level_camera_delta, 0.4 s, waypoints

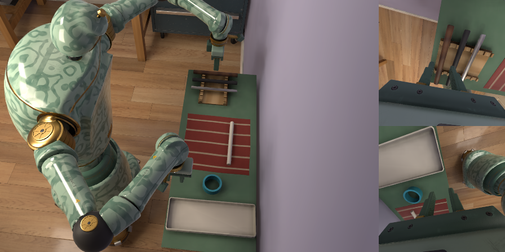R -44 1026 511, 1 100 8, -99 0 12, 33. L 116 1050 1048, 0 100 0, -10 0 -99, 38. Base. Camera 1133, 0 82 57, 100 0 0

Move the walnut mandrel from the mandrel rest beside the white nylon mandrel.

R500500500500500500500 L500552501500500501500 B500500500
